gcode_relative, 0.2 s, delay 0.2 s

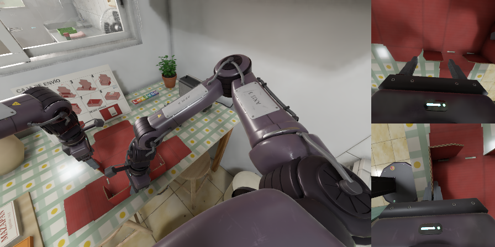R 387 21 37, -2 42 -91, 100 6 0, 3. L 566 105 98, 0 0 -100, -100 -5 0, 80. Base. Camera 123 -45 591, 58 -39 -72, -56 -83 0

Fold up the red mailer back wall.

T1 G91 G1 X-0.1 Y0.0 Z-5.0 A0.0 B0.0 C0.0 S1.7
T2 G91 G1 X0.8 Y2.5 Z-26.3
